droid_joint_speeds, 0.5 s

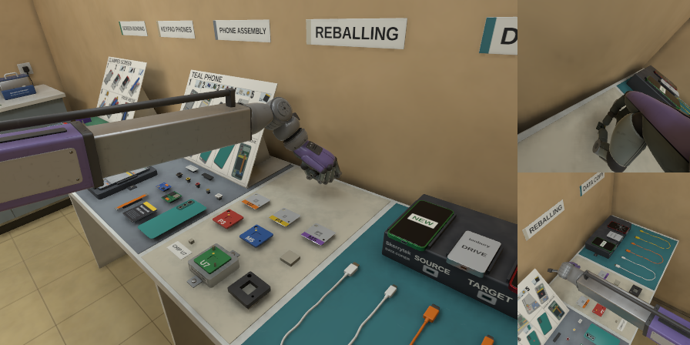R joints -5 84 302 -32 -65 75, 916 5 24, 9 9 -99, 52 -85 -2, 0, tips 18 36 104, 19 59 104, 7 33 75, -8 29 69, -17 31 61. Torso joints 659. Base. Camera 377 -580 491, 45 76 -47, 84 -54 -8

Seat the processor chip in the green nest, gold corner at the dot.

[0.00, 0.05, -0.004, 0.01, -0.04, -0.03, 1.00, 0.000, 0.000, 0.000, 0.000, 0.000, 0.000, 0.000, 0.000, 0.000, 0.001, 0.002, 0.001, 0.000, 0.000, 0.000, 0.000, 0.000, 0.000, 0.000]
